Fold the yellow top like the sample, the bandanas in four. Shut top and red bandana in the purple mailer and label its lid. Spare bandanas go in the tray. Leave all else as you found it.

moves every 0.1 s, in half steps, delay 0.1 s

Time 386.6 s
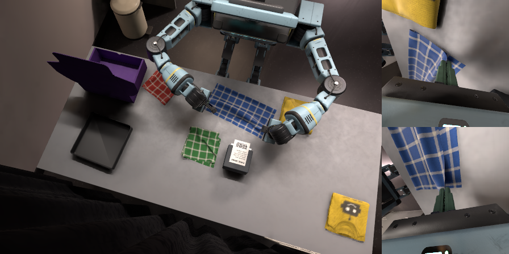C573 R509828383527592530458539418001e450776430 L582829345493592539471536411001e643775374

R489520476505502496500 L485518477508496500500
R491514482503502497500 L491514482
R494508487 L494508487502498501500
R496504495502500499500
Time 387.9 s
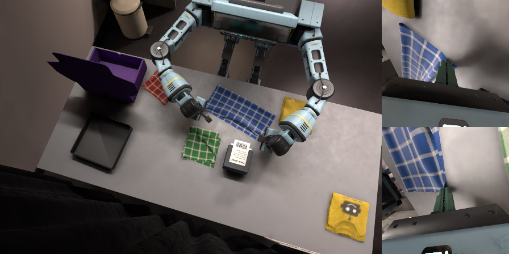C573 R506834376531589533457545422001e454780427 L578834337487590541471537411001e634780373

R500504500502504501500 L495504489491500513500
R500504500 L495502491493500510500
L496502493496500507500
hold
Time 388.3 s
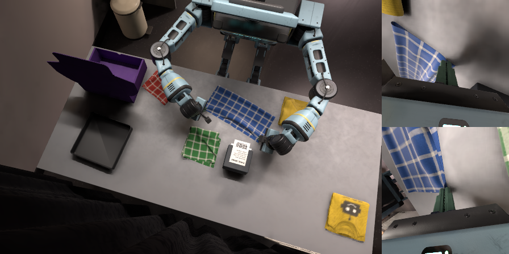C573 R506834376532589534455546423001e454781426 L577834335480591536468529410001e637780373

L499502498
L499502498
hold
R500504500500500500510 L500502500500500500510
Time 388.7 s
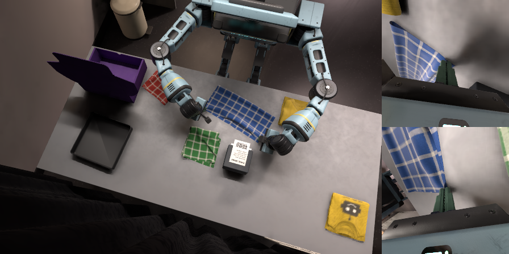C573 R506834376532589534455546423001e454781426 L577834334479591536468528410002e637781373

R500504500500500500505 L500502500498500501505
R500502500500500500497
R500500500 L500498500
R500498500498500501505 L498498499500498500508
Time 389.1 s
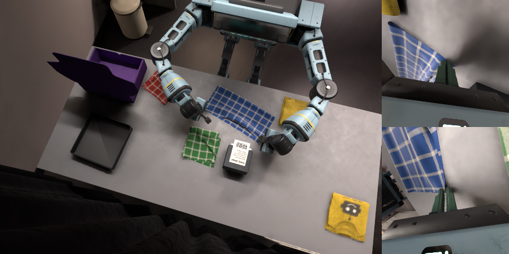C573 R506835376532588534455546423006e454781427 L577835334478591535468528409003e638781374

R499496498 L498496499
R497496497500500500503 L499496496498500501506
R497494497 L499496496
R497494497498500501500 L498496494496500501500
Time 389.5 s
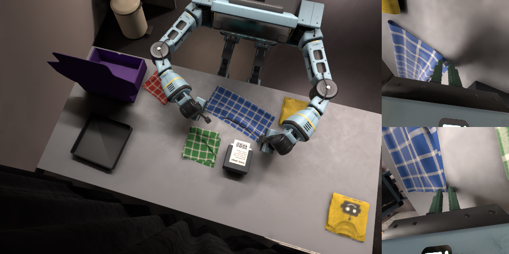C573 R505834376532589534455545423014e454781427 L577834334478591534468527409015e638780374

R496492493 L498492492494500502500
R493492492499500502504 L500490492494500502504
R494492493 L498492492496500501500
R496494495 L498494492496500501500
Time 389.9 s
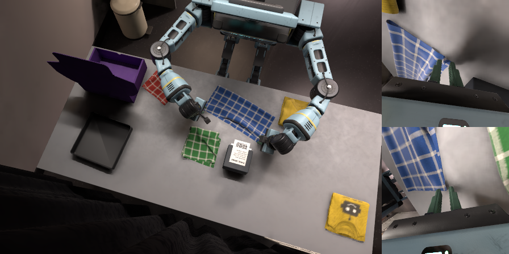C573 R504832375531589533454544423018e454780426 L576832332477592531468523408019e638780374

hold
R499500498
hold
hold
R498484499490496503503 L502484499495498497503
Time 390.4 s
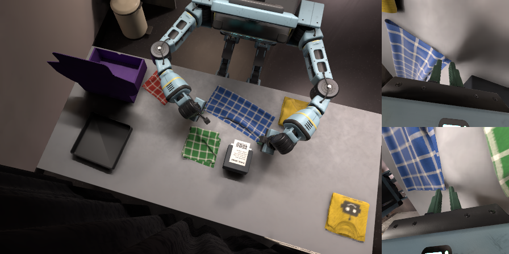C573 R504831374531589533454544423018e455779426 L576832331477593530468522408019e638779374

R497466497483490507508 L502466499488494495508
R497450497478486511500 L502450501482492495500e529460506
R497446497475484514504 L504446501480494495504
R496448495477484513500 L504448499482494495500
